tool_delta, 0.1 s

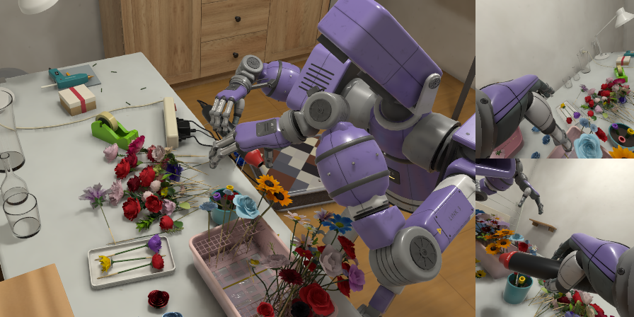R 23 851 1165, -11 74 -67, -46 -63 -62, 40, tips 15 18 124, 21 74 125, 4 73 125, -12 70 122. L 49 686 839, -21 95 21, 98 20 6, 96, tips 15 12 123, 21 -106 124, 4 -106 125, -13 -107 122. Base. Camera 1737, 4 63 77, 100 -6 0

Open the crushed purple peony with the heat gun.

R477540486491491487485t503533491i499481495m500491498r500496499 L500500500 B500500500
